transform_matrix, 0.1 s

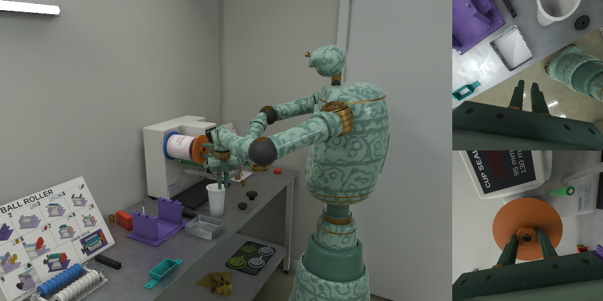R 616 31 1060, 97 -25 1, 1 0 -100, 39. L 471 232 975, 0 0 -100, -85 -52 0, 16. Base. Camera 120 1532 1520, 24 -93 -28, -97 -25 -1
right matrix: -0.248 0.014 0.969 0.616 -0.969 0.004 -0.248 0.031 -0.007 -1.000 0.012 1.060; gripper: 0.039
left matrix: 0.524 -0.852 0.001 0.471 -0.852 -0.524 -0.004 0.232 0.004 0.002 -1.000 0.975; gripper: 0.016
base: 0.000 0.000 0.000

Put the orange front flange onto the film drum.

right matrix: -0.247 0.013 0.969 0.617 -0.969 0.003 -0.248 0.031 -0.006 -1.000 0.012 1.060; gripper: 0.029
left matrix: 0.524 -0.852 0.001 0.471 -0.852 -0.524 -0.004 0.232 0.004 0.001 -1.000 0.975
